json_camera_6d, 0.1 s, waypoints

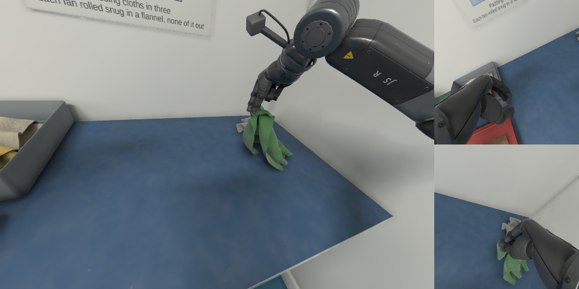R 104 -101 432, -28 76 58, 7 -59 80, 0, tips 12 47 124, 26 50 126, 6 60 124, -10 43 56, -22 41 51. L -313 -15 152, 10 74 66, 35 60 -72, 20, tips 15 -29 124, 24 -64 126, 7 -64 126, -10 -40 66, -22 -39 59. Base. Head -22 16. Camera 1124, 14 -79 -59
{"right": {"position": [0.104, -0.101, 0.432], "rotation": [-0.957, -0.267, -0.112, 0.070, -0.589, 0.805], "gripper": 0.000, "thumb": [0.012, 0.047, 0.124], "index": [0.026, 0.050, 0.126], "middle": [0.006, 0.060, 0.124], "ring": [-0.010, 0.043, 0.056], "little": [-0.022, 0.041, 0.051]}, "left": {"position": [-0.313, -0.015, 0.152], "rotation": [0.930, -0.308, 0.198, 0.351, 0.597, -0.721], "gripper": 0.020, "thumb": [0.015, -0.029, 0.124], "index": [0.024, -0.064, 0.126], "middle": [0.007, -0.064, 0.126], "ring": [-0.010, -0.040, 0.066], "little": [-0.022, -0.039, 0.059]}, "base": [0.000, 0.000, 0.000], "head": [-0.384, 0.280]}

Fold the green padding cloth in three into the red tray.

{"right": {"position": [0.104, -0.101, 0.432], "rotation": [-0.957, -0.269, -0.111, 0.072, -0.587, 0.806], "gripper": 0.000, "thumb": [0.020, 0.083, 0.103], "index": [0.017, 0.030, 0.115], "middle": [0.005, 0.045, 0.116], "ring": [-0.010, 0.043, 0.056], "little": [-0.021, 0.041, 0.051]}, "left": {"position": [-0.313, -0.014, 0.152], "rotation": [0.931, -0.305, 0.201, 0.351, 0.597, -0.722], "gripper": 0.020, "thumb": [0.015, -0.029, 0.124], "index": [0.024, -0.064, 0.126], "middle": [0.007, -0.064, 0.126], "ring": [-0.010, -0.041, 0.065], "little": [-0.021, -0.040, 0.059]}, "base": [0.000, -0.001, 0.000], "head": [-0.377, 0.287]}
